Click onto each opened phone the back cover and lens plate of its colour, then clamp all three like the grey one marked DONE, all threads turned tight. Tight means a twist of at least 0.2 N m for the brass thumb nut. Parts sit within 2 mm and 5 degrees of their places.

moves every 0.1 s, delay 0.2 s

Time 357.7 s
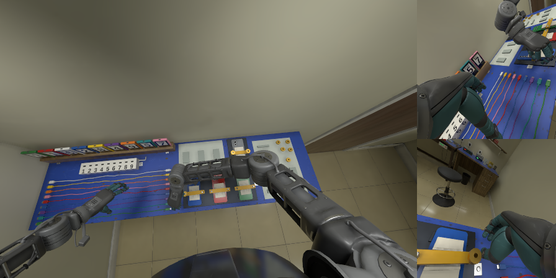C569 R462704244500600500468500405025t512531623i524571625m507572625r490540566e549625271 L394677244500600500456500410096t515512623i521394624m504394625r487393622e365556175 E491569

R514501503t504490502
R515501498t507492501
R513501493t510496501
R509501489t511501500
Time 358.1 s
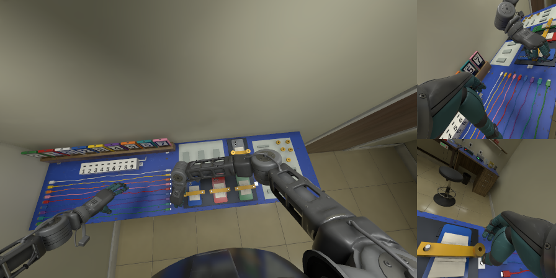C569 R465705247499600500468500405035t506521624i524571625m507572625r490540566e552624272 L394677244500600500456500410096t515512623i521394624m504394625r487393622e365556175 E491569

R504501487t509505500
R498500488t506508499
R493500490t502510499
R489499494t499510499e489499499
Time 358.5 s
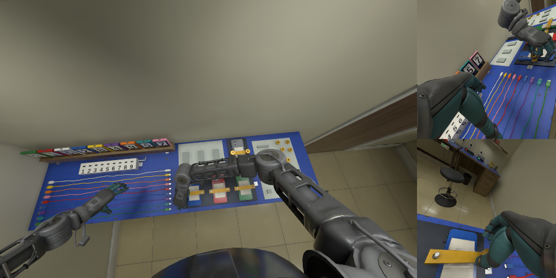C569 R469705244500600500468500405043t517514625i524571625m507572625r490540566e555625272 L394678244501600500456500410096t515512623i521394624m504394625r487393622e365556175 E491569

R486499496t496510499e487498499
R485499502t493508500
R485499507
R489499512t489499501
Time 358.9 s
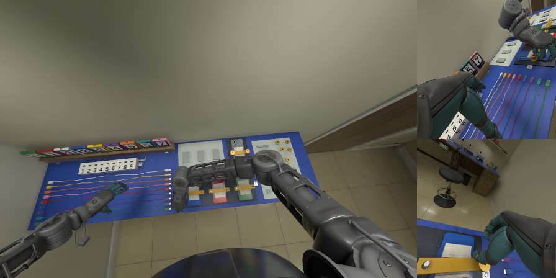C569 R466705241501600500468500405034t526522624i524571625m507572625r490540566e552625271 L394678244501600500456500410096t515512623i521394624m504394625r487393622e365556175 E491569

R495501515t487494501
R503502514t488489501
R508502512t491486501
R512501508t496486502
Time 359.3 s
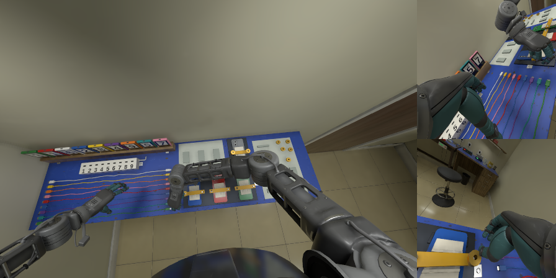C569 R462704243500600499468499405022t517534623i524571625m507572625r490540566e549624271 L394677244500600500456500410096t515512623i521394624m504394625r487393622e365556175 E491569

R514501504t501487502
R514501499t505491502
R512501494t509495501
R508501490t510501501
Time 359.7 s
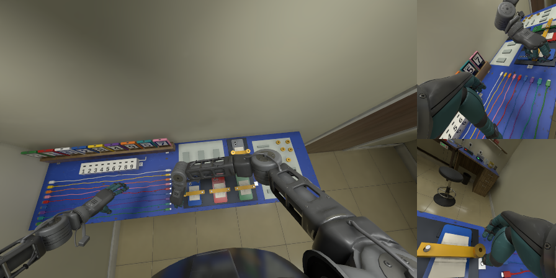C569 R465705246499600500468500405036t505520624i524571625m507572625r490540566e552624272 L394677244500600500456500410096t515512623i521394624m504394625r487393622e365556175 E491569

R503500488t509505500
R498500488t507509500
R494500489t504512499
R489500492t501514499
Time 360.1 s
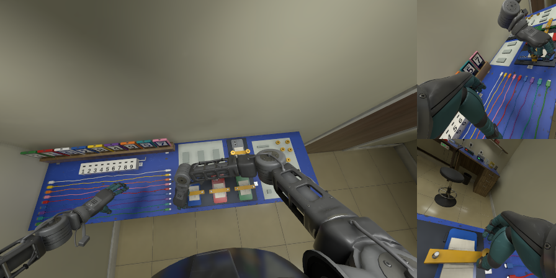C569 R468705244500600500468500405046t514511625i524571625m507572625r490540566e555625272 L394677244501600500456501410096t515512623i521394624m504394625r487393622e365556175 E491569

R486499496t497515498
R484499501t494513498
R485499506t492510499
R487499509t486508499
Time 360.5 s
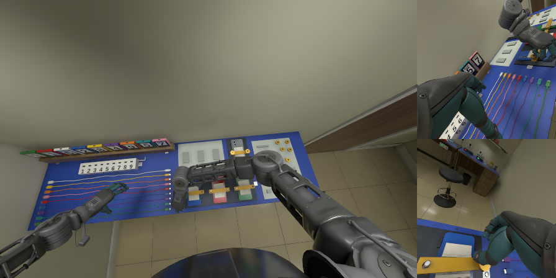C569 R466705241501600500468500405038t526519625i524571625m507572625r490540566e552626271 L394678244501600500456500410096t515512623i521394624m504394625r487393622e365556175 E491569

R490499513t483501500
R499500515t485494501
R507501513t489490501e504496505
R512501508t494488502e508497506
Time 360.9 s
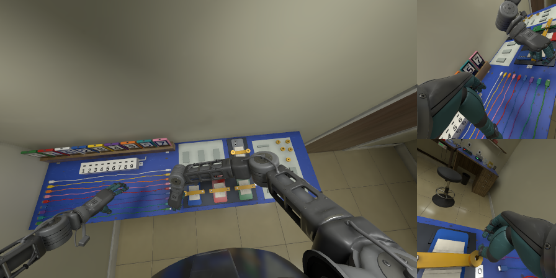C569 R462705243500600500468499405021t518535622i524571625m507572625r490540566e549625270 L394677244500600500456500410096t515512623i521394624m504394625r487393622e365556175 E491569

R513501504t499487502
R514502499t504488503
R513502494t508491502
R510502490t512496502
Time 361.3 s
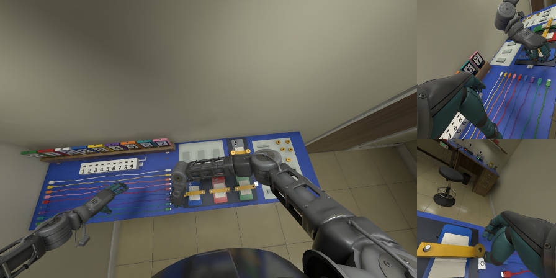C569 R465705246499600500468500405030t504526622i524571625m507572625r490540566e552624272 L394677244500600500456500410096t515512623i521394624m504394625r487393622e365556175 E491569

R506501487t514502501
R500500487t513508501
R494500488t509512500
R489500492t504514499
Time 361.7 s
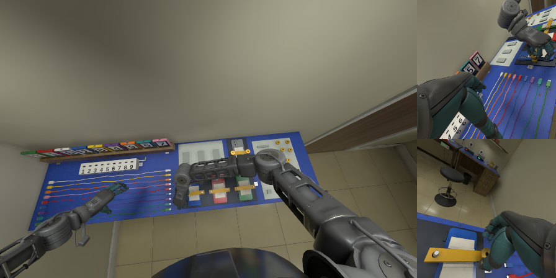C569 R468705244500600500468500405047t511510625i524571625m507572625r490540566e555625272 L394677245501600500456501410096t515512623i521394624m504394625r487393622e365556175 E491569

R486500496t499514498
R485499502t496512498
R486499506
R487499510t490506500
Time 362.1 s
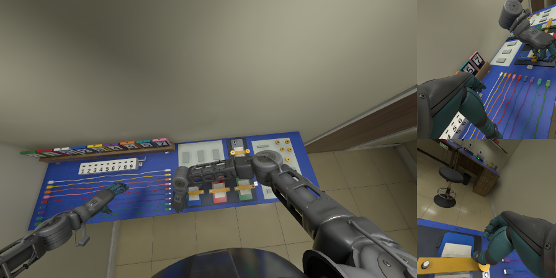C569 R466706241501600500468500405038t526519625i524571625m507572625r490540566e552625271 L394678244501600500456500410096t515512623i521394624m504394625r487393622e365556175 E491569

R492500514t488499501
R501500515t486493502
R508501513t487488502
R512502509t490484503
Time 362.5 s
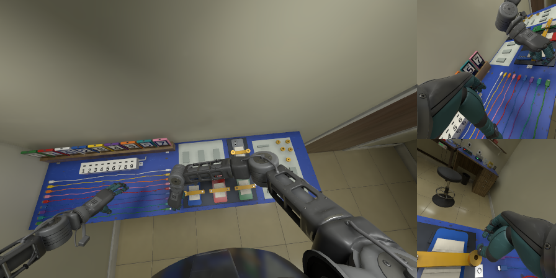C569 R462705243500600499468499405021t522536622i524571625m507572625r490540566e549625270 L394677244500600500456500410096t515512623i521394624m504394625r487393622e365556175 E491569

R514502505t496482503
R515502500t502483503
R514502495t507488502e511499504
R510502490t511495501e507499502
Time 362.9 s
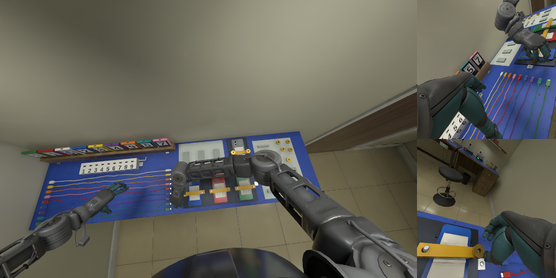C569 R465705246499600500468500405030t504526623i524571625m507572625r490540566e552625271 L394677244500600500456500410096t515512623i521394624m504394625r487393622e365556175 E491569

R505501488t512502501
R499500488t511507500
R494500489t508511500
R489500492t505514499
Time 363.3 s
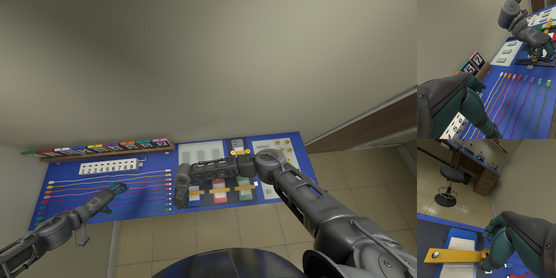C569 R468706244500600500468500405048t511509625i524571625m507572625r490540566e555625272 L394677244501600500456500410096t515512623i521394624m504394625r487393622e365556175 E491569

R486500496t500516499
R485499500t496517498
R485499505t491514498
R487499510t487509499
